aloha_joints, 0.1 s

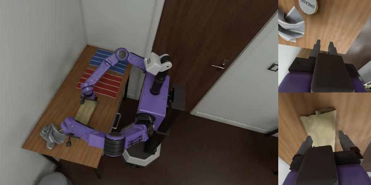R joints 116 0 49 79 109 71 -53, 515 20 175, 0 0 -100, -100 -4 0, 91. L joints 151 40 12 106 -31 -69 -49, 487 335 241, 0 0 -100, -100 2 0, 30. Torso joints 728. Base. Camera 153 651 1365, 0 -58 -82, -97 -19 14
[2.640, 0.693, 0.211, 1.842, -0.537, -1.201, -0.862, 0.32, 2.031, -0.003, 0.851, 1.383, 1.909, 1.232, -0.925, 0.96, 0.728, 0.000, 0.000, 0.000]

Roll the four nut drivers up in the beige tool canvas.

[2.638, 0.692, 0.212, 1.841, -0.536, -1.201, -0.863, 0.32, 2.032, -0.009, 0.870, 1.364, 1.900, 1.262, -1.049, 0.92, 0.728, 0.000, 0.000, 0.000]
